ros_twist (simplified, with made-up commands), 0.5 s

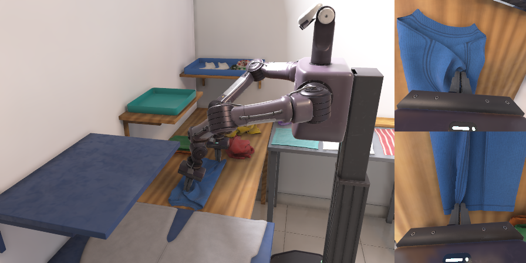R 499 -208 802, 0 0 -100, 100 -1 0, 2. L 572 102 806, 29 0 -96, 96 -1 29, 3. Base. Camera 138 1322 1624, 27 -88 -39, -96 -28 -3

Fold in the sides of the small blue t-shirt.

right_twist: {linear: {x: -0.004, y: 0.000, z: 0.001}, angular: {x: 0.00, y: 0.00, z: -0.02}}
right_gripper: {position: 0.027}
left_twist: {linear: {x: -0.005, y: -0.002, z: 0.000}, angular: {x: 0.00, y: 0.00, z: 0.00}}
left_gripper: {position: 0.027}
cmd_vel: {linear: {x: 0.000, y: 0.000}, angular: {z: 0.000}}
